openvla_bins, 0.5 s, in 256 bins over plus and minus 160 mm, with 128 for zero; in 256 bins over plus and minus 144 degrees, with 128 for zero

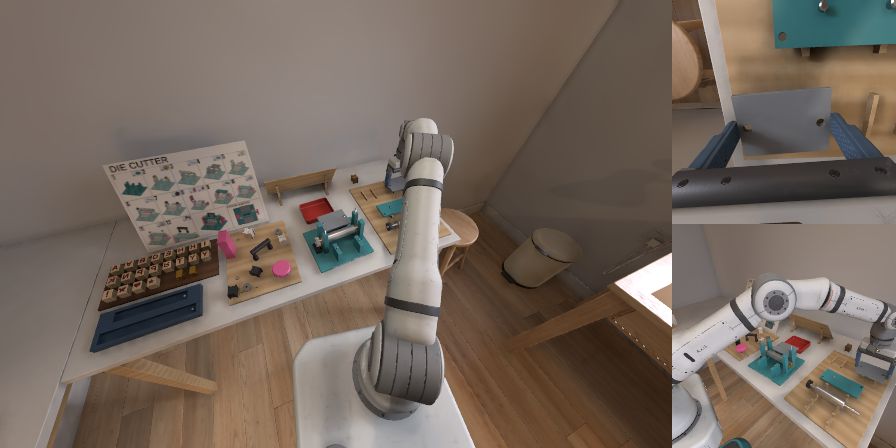R 267 -183 970, 0 66 75, -91 30 -27, 99. Base. Camera 657, 0 -66 -75

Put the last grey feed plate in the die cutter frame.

86 147 55 128 128 128 207 128 128 128
